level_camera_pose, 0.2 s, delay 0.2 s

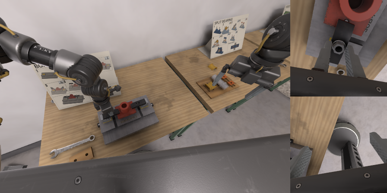R 337 326 255, 0 100 0, 84 0 -55, 110. L -191 521 253, -1 100 0, 50 1 -87, 26. Base. Camera 639, 0 83 56, 100 0 0
R584581314500600500584500445110 L452630313499600500550501413026 B500500500

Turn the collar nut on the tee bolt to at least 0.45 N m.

L452630313500600500599500485026
